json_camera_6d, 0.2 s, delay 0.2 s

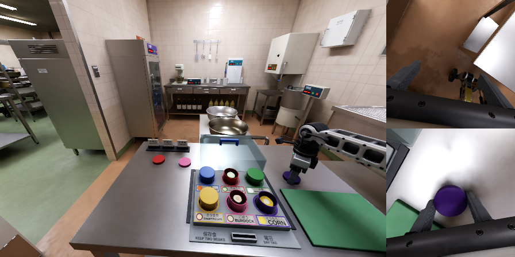R 406 197 529, 0 89 45, 65 -34 68, 58. L -445 121 225, -5 82 56, 95 -14 29, 110. Base. Camera 428, 0 -89 -45
{"right": {"position": [0.406, 0.197, 0.529], "rotation": [-0.758, -0.293, 0.583, 0.652, -0.343, 0.676], "gripper": 0.058}, "left": {"position": [-0.445, 0.121, 0.225], "rotation": [-0.321, -0.548, 0.772, 0.945, -0.140, 0.294], "gripper": 0.110}, "base": [0.000, 0.000, 0.000]}

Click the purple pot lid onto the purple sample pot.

{"right": {"position": [0.370, 0.176, 0.491], "rotation": [-0.758, -0.262, 0.597, 0.652, -0.342, 0.677], "gripper": 0.051}, "left": {"position": [-0.445, 0.121, 0.225], "rotation": [-0.322, -0.548, 0.772, 0.945, -0.140, 0.294], "gripper": 0.110}, "base": [0.000, 0.000, 0.000]}
